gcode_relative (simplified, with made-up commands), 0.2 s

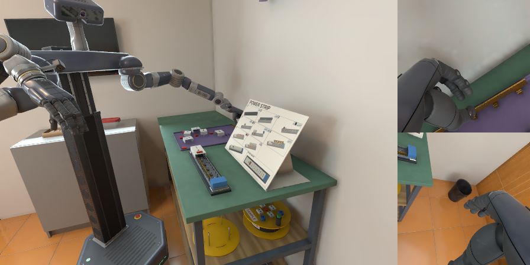R 321 -260 313, 0 0 -100, 98 17 0, 96, tips 15 -12 123, 21 106 124, 4 106 125, -13 107 122, -28 104 102. L 478 724 56, 11 11 -99, -69 -70 -16, 15, tips 15 -32 124, 24 -62 126, 6 -61 125, -10 -40 66, -21 -39 60. Base. Camera 911 -516 454, -50 80 -33, 86 51 -6

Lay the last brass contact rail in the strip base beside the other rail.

T2 G91 G1 X-0.4 Y0.6 Z-15.0
